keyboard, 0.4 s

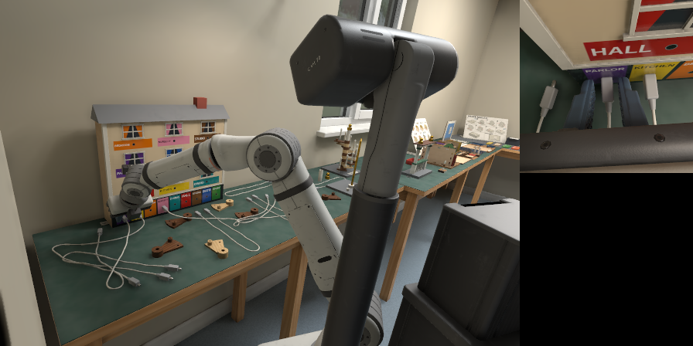R -386 447 786, -45 75 49, 74 0 68, 24. Base. Camera 1246, 3 32 95, 100 -9 0

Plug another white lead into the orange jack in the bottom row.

> d20 r25 s20 k1 e7
